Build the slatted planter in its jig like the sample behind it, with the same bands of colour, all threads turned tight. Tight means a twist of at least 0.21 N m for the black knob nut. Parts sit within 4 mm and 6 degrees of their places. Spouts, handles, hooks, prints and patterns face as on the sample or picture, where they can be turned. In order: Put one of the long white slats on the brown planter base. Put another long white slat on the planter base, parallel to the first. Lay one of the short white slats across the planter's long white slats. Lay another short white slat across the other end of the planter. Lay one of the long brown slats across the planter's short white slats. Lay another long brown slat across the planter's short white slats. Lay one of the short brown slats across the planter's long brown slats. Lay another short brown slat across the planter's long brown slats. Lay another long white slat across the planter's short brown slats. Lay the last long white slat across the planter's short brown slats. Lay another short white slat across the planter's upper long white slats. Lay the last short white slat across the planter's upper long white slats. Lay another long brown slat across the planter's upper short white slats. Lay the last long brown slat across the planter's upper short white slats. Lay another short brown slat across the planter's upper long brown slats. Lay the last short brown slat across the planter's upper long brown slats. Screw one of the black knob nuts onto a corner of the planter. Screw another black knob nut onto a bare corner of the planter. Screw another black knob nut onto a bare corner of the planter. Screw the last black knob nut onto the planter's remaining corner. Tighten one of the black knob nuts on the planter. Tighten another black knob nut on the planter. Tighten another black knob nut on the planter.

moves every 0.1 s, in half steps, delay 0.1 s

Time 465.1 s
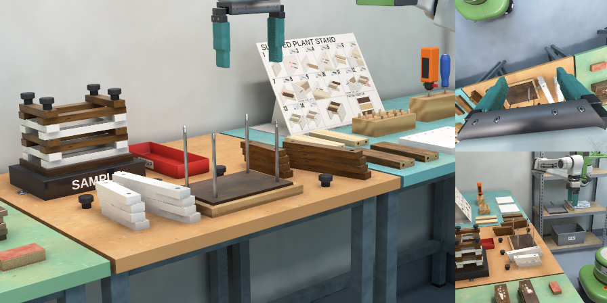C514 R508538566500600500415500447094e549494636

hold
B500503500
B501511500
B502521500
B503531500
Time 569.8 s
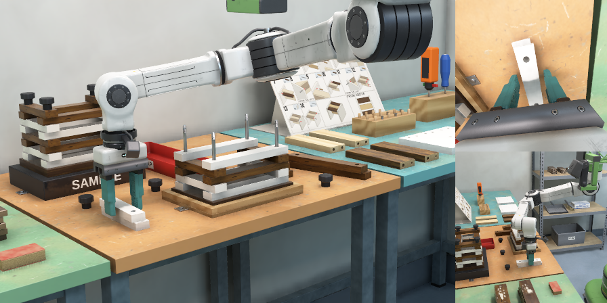C514 R445613605500600500418500443048e521542635

R501498498500500500460
R500498500500500500460
hold
R500498500500500500460
R500500500500500500466
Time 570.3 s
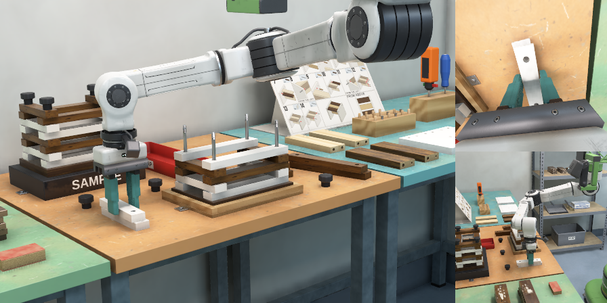C514 R445613605500600500418500443030e521542635

hold
hold
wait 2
R502480501
R502458501
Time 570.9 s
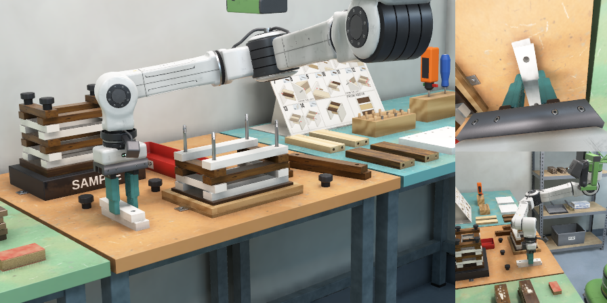C514 R445613605500600500418500443029e521542635

R505430503
R512414508e513458515
R522402515500498500500e522452519
R532404521e530450521
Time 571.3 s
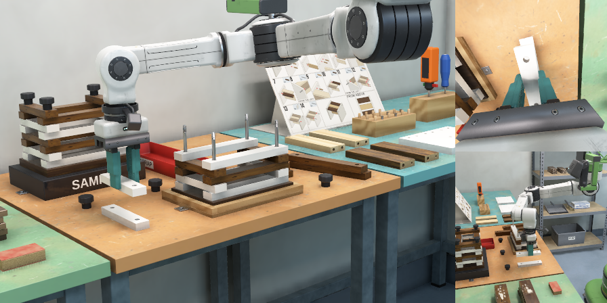C514 R447598606500600500418500443029e522535637

R543408531500498500500e548454524
R553416538500498500500
R564430543
R570442548501498498500
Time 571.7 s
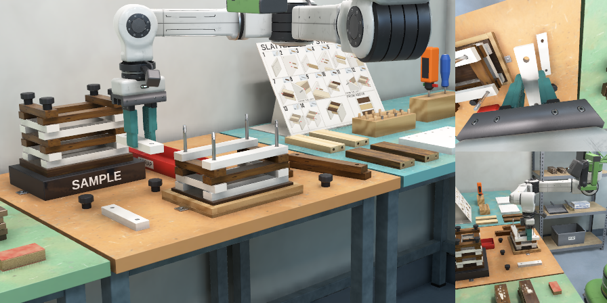C514 R456580613500600500419500441029e532526642

R577450553
R580458555500498500500
R583468558500498500500
R585476559
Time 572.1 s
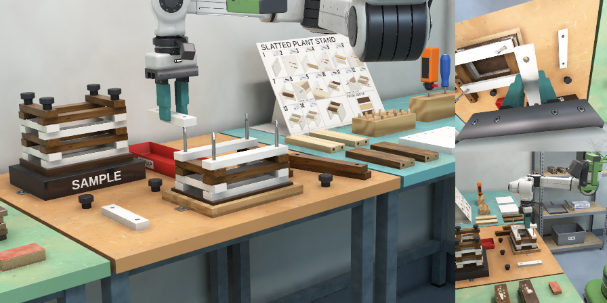C514 R472570624499600500420500440029e549520646

R585484559499498497500
R585490559
R587496560500498500500e591510494
R587500560500498500500
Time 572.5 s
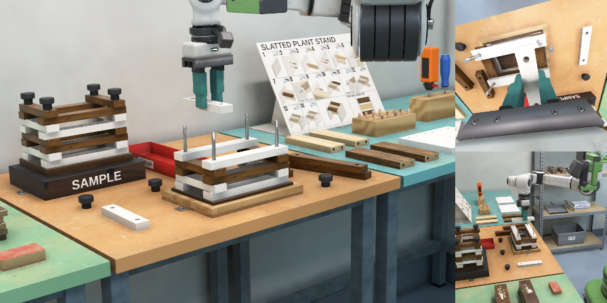C514 R490567636500600500421500439029e569518647

R587504560500498500500
R585508559
R582516556500498500500
R573522551
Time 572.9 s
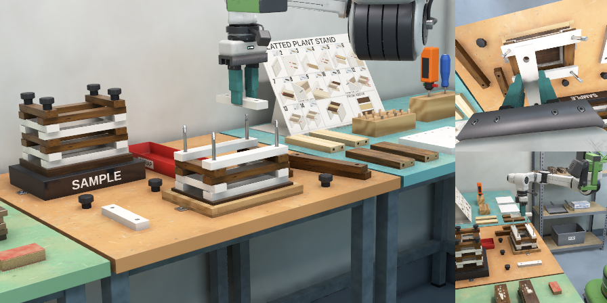C514 R508569648500600500421500438029e588521644

R548528533
R522530515
R505520503
hold
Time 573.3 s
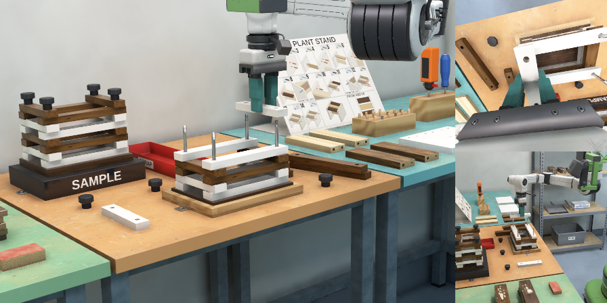C514 R517574654500600499422500438029e598524640

hold
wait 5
R498508499
R498518499
R500528500
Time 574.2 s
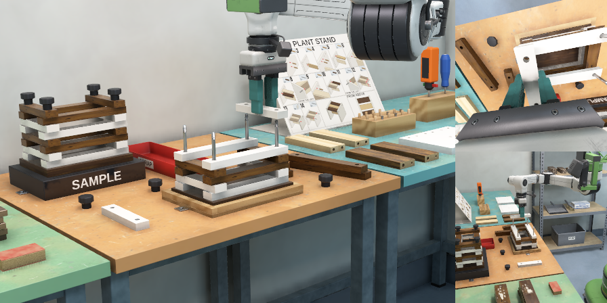C514 R517575654500600499422500438029e598525640

R500534500
R500548500
R500558500
R500552500
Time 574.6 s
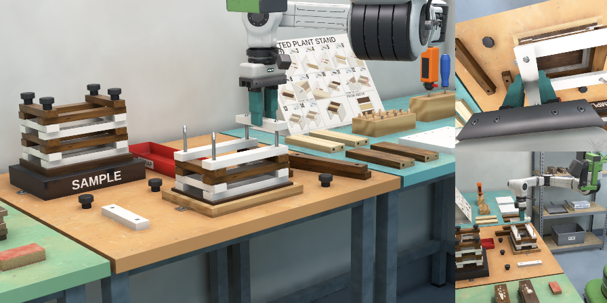C514 R516583654500600499422500438029e598529640

R500534500500500500519
R500516500
hold
hold
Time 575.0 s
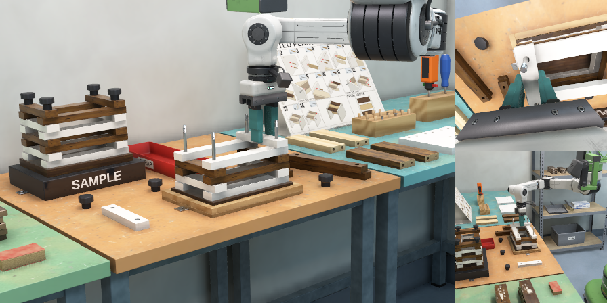C514 R516591654500600499422499438029e598533640

hold
hold
hold
hold
R501478498
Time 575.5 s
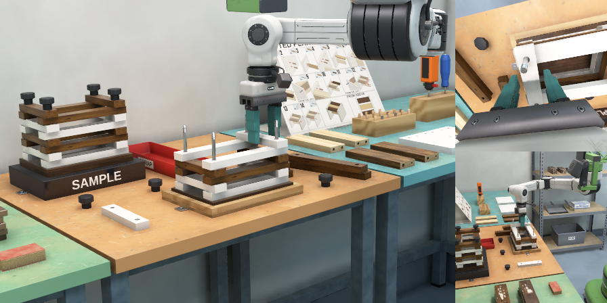C514 R516591654500600499422500438048e598533640

R495458496e494486504
R469452477
R439462456
R419476441
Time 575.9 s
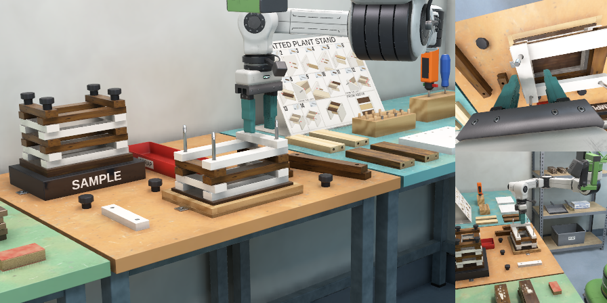C514 R512583651500600499422500437048e596530641

R411488435
R408496431500502500500
R408500431
R408506433
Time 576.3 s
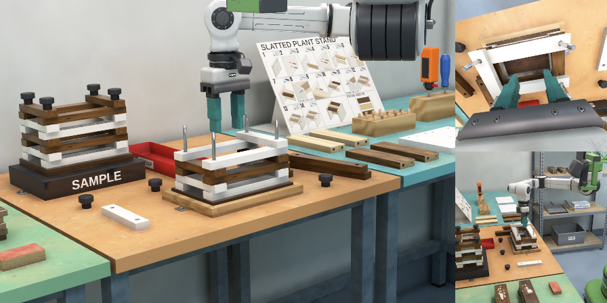C514 R494581638500600499421500438048e578528646

R408510433e397510503
R409514434e398516497
R409516434
R411522435502502501500
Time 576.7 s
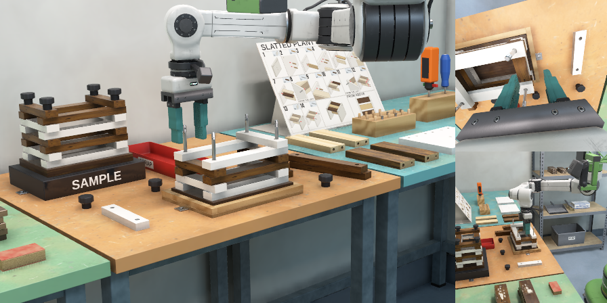C514 R475584624500600499421500438048e557529647

R413528436
R415538436
R419548441
R430562448
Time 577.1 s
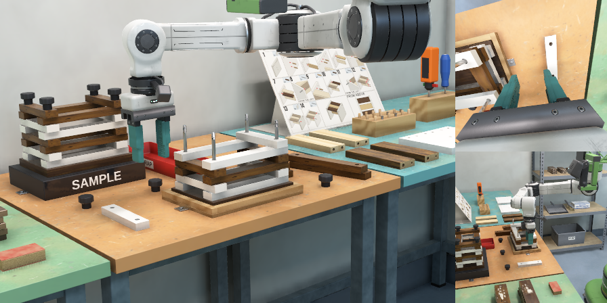C514 R457590611501600500421501439048e535532642

R444570459499502502500
R466566473e467544476
R485548489
R496526498
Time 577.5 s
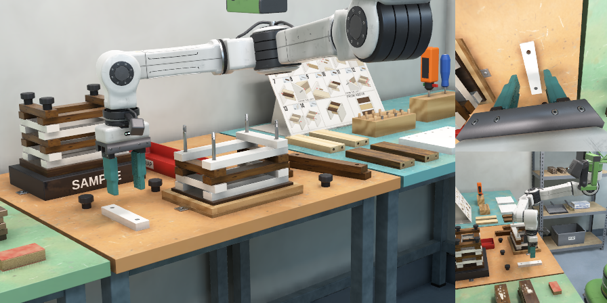C514 R447604603500600500420500440048e523539636

hold
R500500500
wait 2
R500512500
R500526500
